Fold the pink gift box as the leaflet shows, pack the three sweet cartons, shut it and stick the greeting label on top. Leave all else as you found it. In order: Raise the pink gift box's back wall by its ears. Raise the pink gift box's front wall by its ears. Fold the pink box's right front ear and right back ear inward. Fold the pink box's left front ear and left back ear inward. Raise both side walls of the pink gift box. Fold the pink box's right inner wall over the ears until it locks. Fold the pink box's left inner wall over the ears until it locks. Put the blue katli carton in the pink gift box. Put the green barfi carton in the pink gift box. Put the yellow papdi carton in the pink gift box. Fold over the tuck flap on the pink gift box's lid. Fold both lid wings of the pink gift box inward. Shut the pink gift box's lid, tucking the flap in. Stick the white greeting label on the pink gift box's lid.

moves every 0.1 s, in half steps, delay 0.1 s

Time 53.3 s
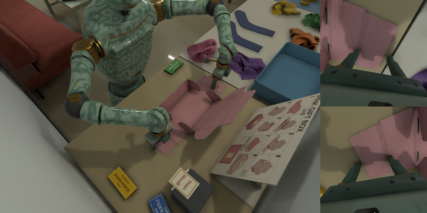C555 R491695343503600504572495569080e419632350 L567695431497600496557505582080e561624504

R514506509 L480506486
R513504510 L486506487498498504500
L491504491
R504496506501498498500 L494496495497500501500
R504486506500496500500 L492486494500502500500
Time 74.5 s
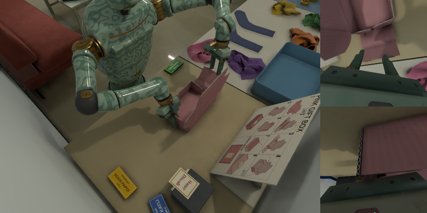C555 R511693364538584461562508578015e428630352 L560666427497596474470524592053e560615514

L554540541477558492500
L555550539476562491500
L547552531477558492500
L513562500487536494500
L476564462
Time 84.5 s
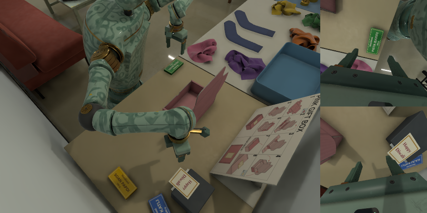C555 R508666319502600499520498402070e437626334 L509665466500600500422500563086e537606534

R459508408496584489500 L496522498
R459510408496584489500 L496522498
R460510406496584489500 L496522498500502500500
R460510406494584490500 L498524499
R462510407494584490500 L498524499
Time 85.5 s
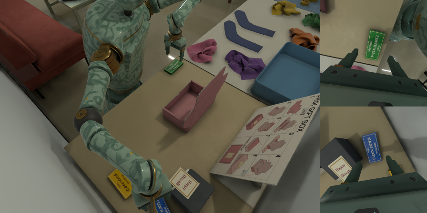C555 R491671278508599485411500455070e433630333 L508676465500600500423500564086e539612531

hold
hold
R501542498500496500500 L498534504
R503582495 L496566503500498500497
R503586495 L497572501
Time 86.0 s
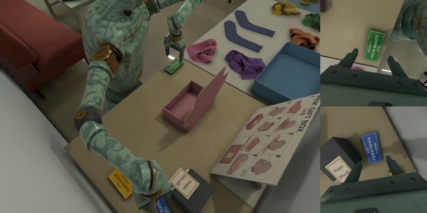C555 R491677278508598485412500453070e432631333 L508680466500600500423500564086e540613530

R500566500 L499558502500500500497
R498560504 L498548504500500500497
R499558502 L499540502500500500497
R500536500 L500524500
R502508501
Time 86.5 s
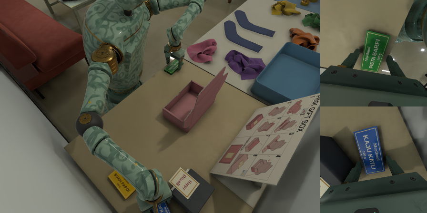C555 R491695277508599485412500453070e432637333 L508694466499600500423499563078e542622528

hold
hold
hold
R499498502500498500497 L500500500498500499497
hold
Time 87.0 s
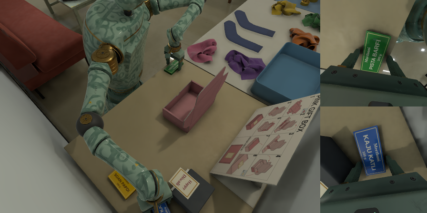C555 R491695277508598485412500453069e432637333 L508695466500600500423500563076e542623528

R499498502500500500497 L497500501500500500497
L498498499
R500498500500500500497 L500498500500500500497
hold
R500498500500500500497 L499500502500500500497
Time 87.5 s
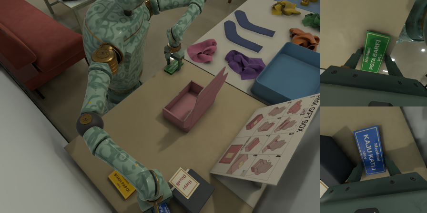C555 R491694277508598485412500453061e432637333 L508695466500600500423500563069e542623528

hold
R497500501500500500497 L498500499501500498497
hold
L500498500500500500497
hold
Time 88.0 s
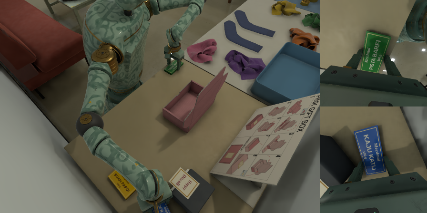C555 R491694277508598485412500453058e432637333 L508695466500600500423500563060e542623527

L499498502500500500497
hold
L498500499500500500497
hold
R500482500 L500476500
R500454500 L499438502
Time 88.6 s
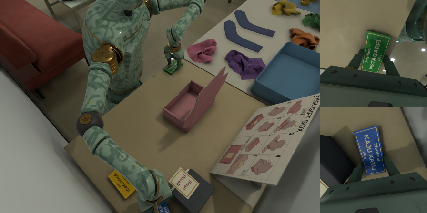C555 R491694278508598485412500453058e432637333 L508695466500600500423500563057e542623528

R500430500 L499406502
R497420501 L497394501
R499422502 L497396501
R499424502 L499398502
R499440502 L499420502
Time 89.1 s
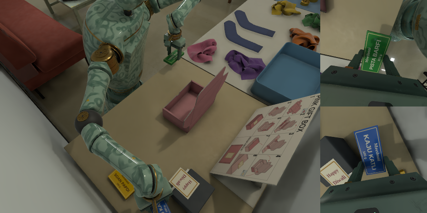C555 R491679277508599485412500453058e432633333 L508673466500600500422500563057e539610531

R497468501 L497460501
Re500490500 L500490500
hold
hold
hold
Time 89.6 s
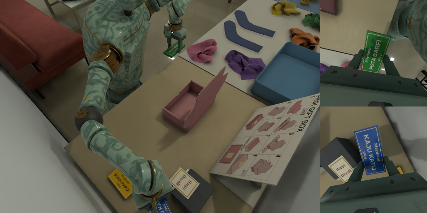C555 R491671277508599485412500453058e433630333 L508663466500600500422500563057e537604533

R500498500
R498498508498496499500
R486494544498474499500 L497498501
R472492584500452500500 L497498501
R463490606500440500500
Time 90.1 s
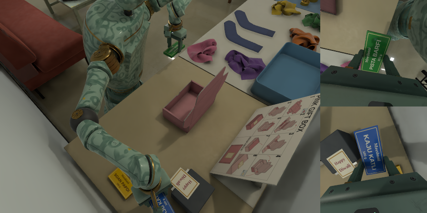C555 R490671283510598485418500443058e429630333 L508663466500600500422500563057e537604533

R462490613500436500500
R462492613500434500500
R463492611502434501500
R465492612502434501500
R471492613502436501500e454518514
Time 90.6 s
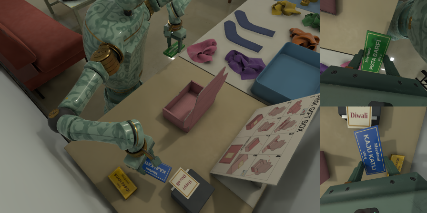C555 R480669312516598492463499407058e407635336 L508663466500600500422500563057e537604533

R487494616502436501500
R505496617502438501500
R528498615502442501500
R545498605502448501500
R562500598502452501500
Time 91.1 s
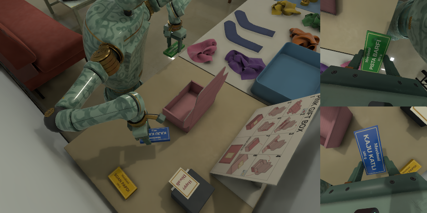C555 R482668341517598502516499401058e402637338 L508663466500600500422500563057e537604533

R571500593502456501500
R576500591503460499500
R576500591503460499500e600472485
R576500591501460498500e606470495
R576500591501460498500e609472503
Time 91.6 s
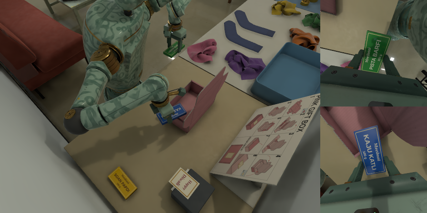C555 R500669364514599509551500414058e424631333 L508663466500600500422500563057e537604533

R578496592501458498500e614474512
R576500591501460498500
R562532575501468498500
R542572551503478499500
R521602525503488499500
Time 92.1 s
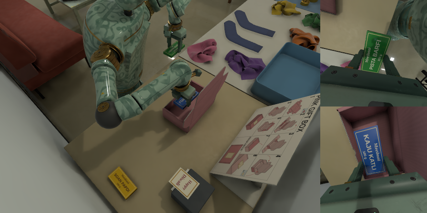C555 R518673385511599512576500435058e451626336 L508663466500600500422500563057e537604533

R504610506
R496582498
R498546499
R499516502
R499498502500500500517
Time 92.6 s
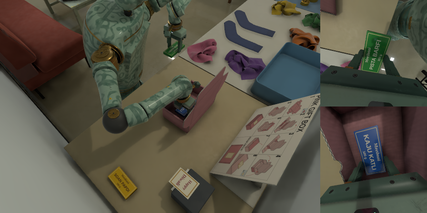C555 R520694386511598514578500437058e455635337 L508663466500600500422500563057e537604533

R498466499
R498436499
R499418502
R499416502
R500418500
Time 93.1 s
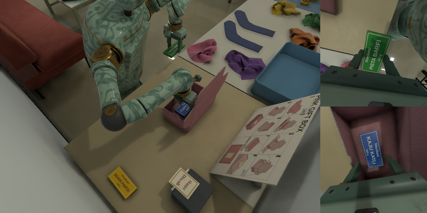C555 R519681386511598514578500437075e455631337 L508663466500600500422500563057e537604533

R500422500
R497452501
hold
hold
R500500500
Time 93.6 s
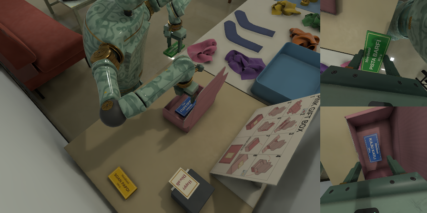C555 R519668386511598514578500437075e455625338 L508663466500600500422500563057e537604533

B500500499
B499503491
B498507477
B498513460
R497498501 B497517445
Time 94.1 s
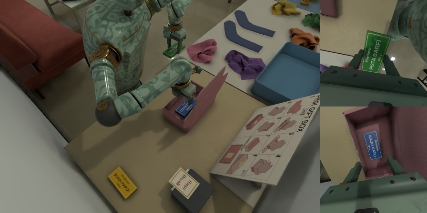C555 R516668384511598513575500434075e451625338 L507663464500600500425500566057e538604530

B497520435
B496521430
B496522430
B496520435
B497518443
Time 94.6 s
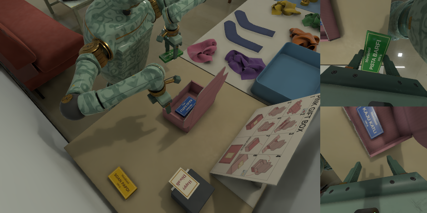C555 R492668374514598510557500418075e420625344 L503663454500600500443500582057e549604512

B498513457
B498508473
hold
hold
hold
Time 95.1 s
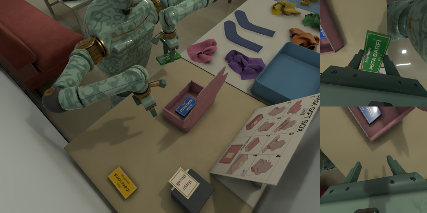C555 R481668371515598509548500412075e403625351 L500663449500600500453500588057e553604500

hold
hold
R482498458501522503500 L514502460500492500500
R468500414501544507500 L530508421500484500500
R459502390501554507500 L539512399500480500500
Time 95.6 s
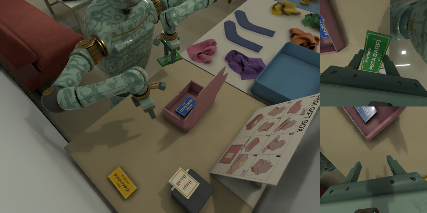C555 R479668366515599507539501408075e402625351 L503663444500600500449500586057e552604499

R457502394501552507503 L538512401500482500500
R457498394500554509500 L540510402498482499500
R457498394500554509500 L541510400498480499500
R459500394498554508500 L540512402498480499500
R460500393498554508504 L538512401498480499500
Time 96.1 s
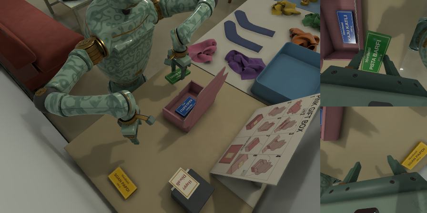C555 R468668338510599503492504400078e394626352 L513666418499600501435499576057e547607484

R459500394500554509500 L539508399498480499500
R458500392500554509500 L540510397498480499500
R457496389498554508500 L535534411498482499500
R460498393498554508503 L527562433498486499500
R468524414498544508500 L514588467
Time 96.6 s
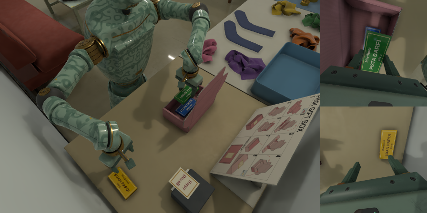C555 R457668310503600501446502416085e397625351 L522673393499600501423499564057e535613467

R478550439499532506500 L503598493
R487542467498518504500 L498574504
L498538504
L499512502
R499498502 L499504502500500500517
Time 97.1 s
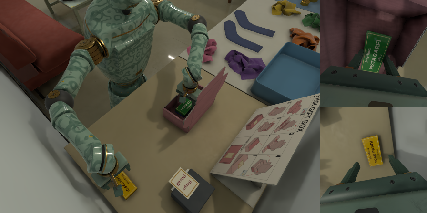C555 R453676298500600500430500429085e404627350 L523690391500600500422500563057e534625463

hold
hold
hold
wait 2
R502532501 L498454499
R503564499500502500500 L498408499500500500503
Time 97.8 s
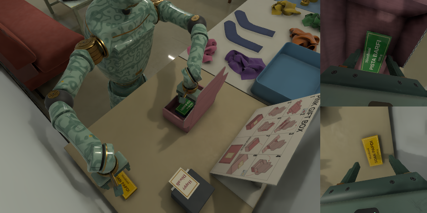C555 R453676298500600500430500429085e403627350 L523690391500600500422500563074e534625463

R501572498 L505388509500504500500
R500560500501502498497 L516400527500510500503
R501548503 L539428558500522500500
R499538502498500499497 L556462582500530500497
R499524502 L565476592500534500500
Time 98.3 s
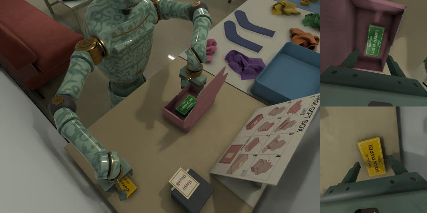C555 R454691298500600500429500429082e404635350 L527668396500600500427500569078e536611469

R499506502500500500497 L564478590501534498500
L562476589503534499497
R500492500500500500497 L562476589503532499500
R500464500 L562476589502532501497
R499438502500500500497 L557480585502530501500
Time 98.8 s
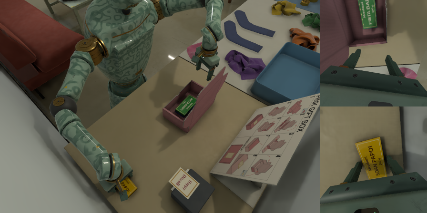C555 R454694298500600500429500429073e403636350 L544661419500600499451501587072e550605492

R499448502 L537486557500520500497
R497480501500500500497
L502502501503502499500
R498500499500500500497 L500502500503500499497
hold
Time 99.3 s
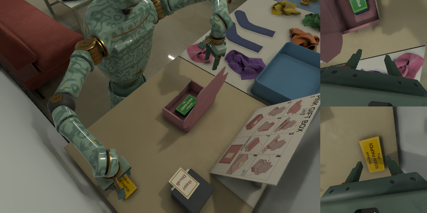C555 R454686298500600500429500429067e403632350 L552658431500600500464500593066e553603504

R501496503500500500497 L499498502500500500497
hold
R500500500500500500497
hold
R499498502498500499497
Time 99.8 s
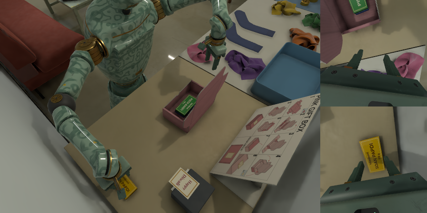C555 R454686298500600500429500429058e404632350 L552658431500600500464500593060e553603504

hold
R497498501500500500497
hold
R500498500500500500497
hold
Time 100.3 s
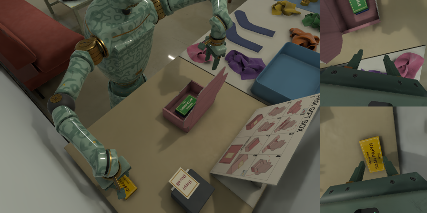C555 R454686298500600500429500429052e403632350 L552658431500600500464500593060e553603504

R499500502500500500497
R499500502
R499498502500500500497
hold
R500498500500500500533
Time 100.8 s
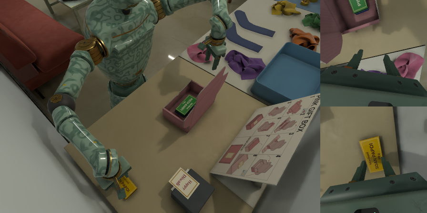C555 R454686298500600500429500429043e403632350 L552658431500600500464500593060e553603504

hold
hold
hold
hold
R497510501
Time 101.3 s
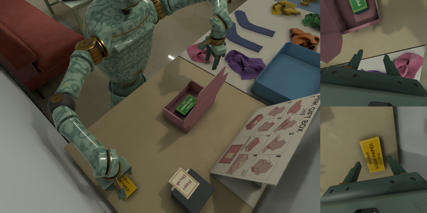C555 R454686298500600500429500429076e404632350 L552658431500600500464500593060e553603504

R497530501
R500542500
R500540500
R499526502
hold
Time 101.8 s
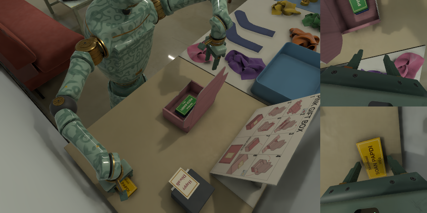C555 R454694298500600500429500429076e404635350 L552659431500600500464500593060e553603504

hold
R500498500500500500497
hold
hold
R499498502500500500497
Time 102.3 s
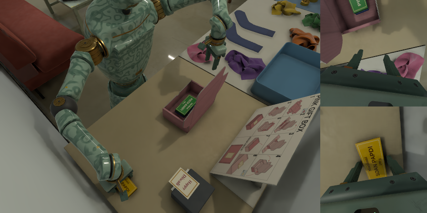C555 R454695298500600500429500429073e404636350 L552658431500600500464500593060e553603504

hold
R500498500498500499497
hold
R497498501500500500497
hold
